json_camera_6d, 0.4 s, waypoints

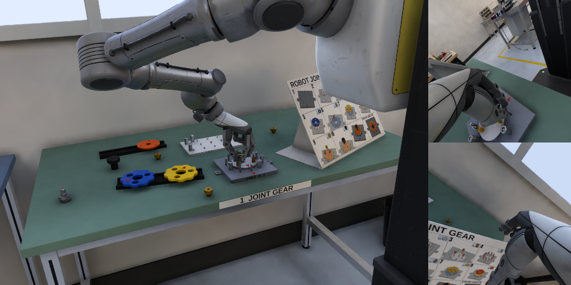R 509 -347 1229, 5 93 37, -35 -33 88, 104, tips 9 -10 133, 25 112 135, 7 113 135, -11 113 131. L 78 44 1084, 10 92 37, -99 8 7, 3, tips 17 -40 134, 26 -56 135, 7 -62 135, -11 -46 60. Base. Camera 514, -5 -93 -37
{"right": {"position": [0.509, -0.347, 1.229], "rotation": [-0.936, 0.174, -0.304, -0.347, -0.330, 0.878], "gripper": 0.104, "thumb": [0.009, -0.010, 0.133], "index": [0.025, 0.112, 0.135], "middle": [0.007, 0.113, 0.135], "ring": [-0.011, 0.113, 0.131]}, "left": {"position": [0.078, 0.044, 1.084], "rotation": [-0.039, 0.373, -0.927, -0.994, 0.082, 0.075], "gripper": 0.003, "thumb": [0.017, -0.040, 0.134], "index": [0.026, -0.056, 0.135], "middle": [0.007, -0.062, 0.135], "ring": [-0.011, -0.046, 0.060]}, "base": [0.000, 0.000, 0.000]}

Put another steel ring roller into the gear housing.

{"right": {"position": [0.508, -0.347, 1.230], "rotation": [-0.937, 0.174, -0.304, -0.347, -0.330, 0.878], "gripper": 0.104, "thumb": [0.009, -0.010, 0.133], "index": [0.025, 0.112, 0.135], "middle": [0.007, 0.113, 0.135], "ring": [-0.011, 0.113, 0.131]}, "left": {"position": [0.078, 0.060, 1.090], "rotation": [-0.039, 0.372, -0.927, -0.994, 0.082, 0.075], "gripper": 0.000, "thumb": [0.016, -0.051, 0.130], "index": [0.024, -0.052, 0.133], "middle": [0.007, -0.054, 0.132], "ring": [-0.011, -0.046, 0.060]}, "base": [0.000, 0.000, 0.000]}
